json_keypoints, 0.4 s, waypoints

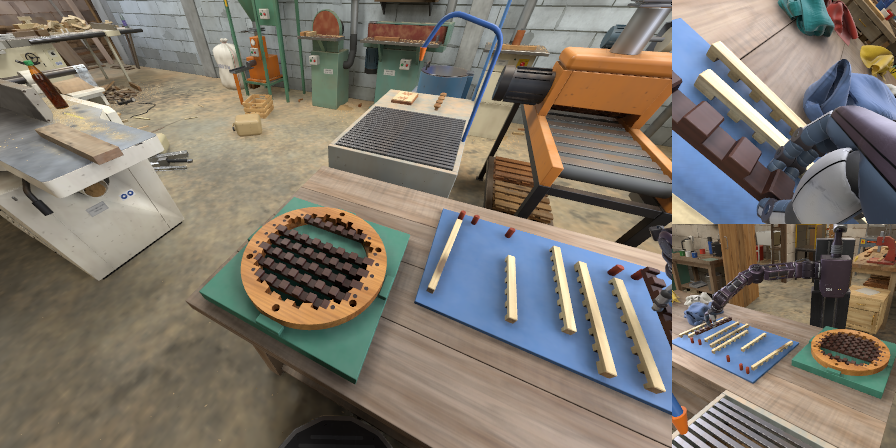R 366 -684 64, 0 0 -100, -44 -90 0, 16, tips 13 24 104, 20 53 105, 6 53 105, -9 35 47, -18 35 42. Base. Camera 132 -3 535, 71 1 -70, 2 -100 0
{"arm": {"points": [366.2, -683.9, 184.1, 374.3, -668.2, 64.1, 358.5, -700.7, 64.2], "thumb": [12.6, 24.4, 104.1], "index": [19.6, 53.0, 105.1], "middle": [5.7, 53.2, 105.2], "ring": [-8.8, 35.2, 46.8], "little": [-18.3, 35.3, 42.5]}, "base": [0.0, 0.0, 0.000]}

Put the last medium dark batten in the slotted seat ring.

{"arm": {"points": [442.8, -610.2, 198.0, 442.5, -600.2, 78.0, 441.8, -621.8, 78.1], "thumb": [13.0, 32.4, 101.9], "index": [19.0, 49.5, 104.0], "middle": [5.4, 49.6, 103.8], "ring": [-9.0, 35.4, 46.6], "little": [-18.0, 35.3, 42.4]}}
